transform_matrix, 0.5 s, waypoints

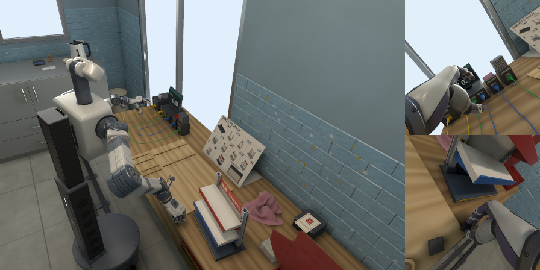R 162 -548 32, 0 0 -100, 28 -96 0, 14, tips 15 30 124, 24 58 126, 6 59 125, -10 40 66, -22 39 60. L 588 240 192, 53 -31 -79, -73 32 -61, 70, tips 15 -5 125, 24 -89 126, 7 -89 125, -10 -40 66, -22 -39 60. Base. Camera -458 -1179 1176, 64 52 -57, 67 -74 6
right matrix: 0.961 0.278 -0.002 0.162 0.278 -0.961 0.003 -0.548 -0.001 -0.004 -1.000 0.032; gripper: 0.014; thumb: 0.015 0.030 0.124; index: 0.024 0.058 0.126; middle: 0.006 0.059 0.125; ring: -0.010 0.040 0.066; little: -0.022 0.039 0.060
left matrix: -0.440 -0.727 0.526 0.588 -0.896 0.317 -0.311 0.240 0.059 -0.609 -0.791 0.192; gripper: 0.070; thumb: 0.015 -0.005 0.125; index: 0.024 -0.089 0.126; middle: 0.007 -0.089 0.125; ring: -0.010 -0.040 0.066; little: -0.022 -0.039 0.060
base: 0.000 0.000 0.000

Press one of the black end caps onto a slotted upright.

right matrix: 0.963 0.270 -0.003 0.162 0.270 -0.963 0.005 -0.547 -0.001 -0.005 -1.000 0.032; gripper: 0.000; thumb: 0.016 0.041 0.121; index: 0.023 0.052 0.124; middle: 0.006 0.056 0.123; ring: -0.010 0.041 0.061; little: -0.021 0.039 0.056
left matrix: -0.440 -0.727 0.526 0.588 -0.896 0.317 -0.311 0.240 0.059 -0.608 -0.791 0.191; thumb: 0.015 -0.004 0.125; index: 0.024 -0.090 0.126; little: -0.021 -0.039 0.060
